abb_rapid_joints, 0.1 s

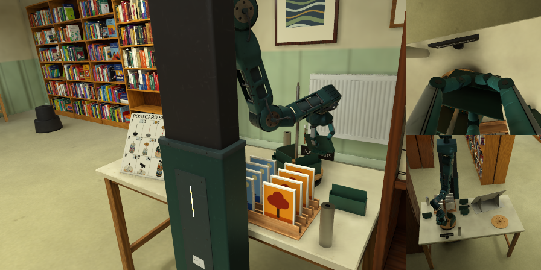R joints 29 10 94 46 -86 100, 487 -120 868, 23 1 -97, -61 -78 -15, 17, tips 0 -14 149, 11 6 150, -20 12 153. Torso joints 746. Base. Camera -695 -528 1333, 70 63 -32, 64 -76 -8
MoveAbsJ [29.5,10.4,94.1,46.0,-86.0,100.0], vmax, fine, tool0;
g_MoveTo 17.0;
Set_thumb [0.0,-13.9,148.9];
Set_index [11.2,6.5,149.9];
Set_middle [-20.3,11.7,152.6];
Set_torso [746.1];
Set_base [0.0,0.0,0.0];

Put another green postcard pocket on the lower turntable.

MoveAbsJ [30.8,9.1,92.0,49.0,-81.6,110.5], vmax, fine, tool0;
g_MoveTo 2.2;
Set_thumb [0.0,-6.7,146.1];
Set_index [-1.5,-1.1,141.9];
Set_middle [0.4,-0.7,141.6];
Set_base [0.1,0.0,0.0];
